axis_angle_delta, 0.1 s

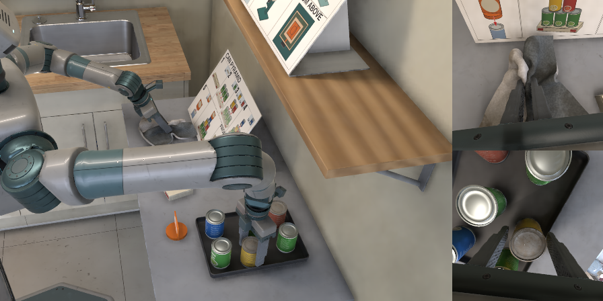R 583 -346 46, 0 0 -100, 3 -100 0, 74. L 613 310 20, 50 -6 -86, -13 -99 -1, 13. Base. Camera 7 -1086 1225, 40 64 -65, 87 -49 6

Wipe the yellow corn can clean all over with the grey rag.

right position: 0.0 0.0 0.0
left position: -0.1 0.0 -0.3; rotation: -0.56 0.83 0.00 0.8; gripper: 0.6
base: 0.0 0.0 0.0
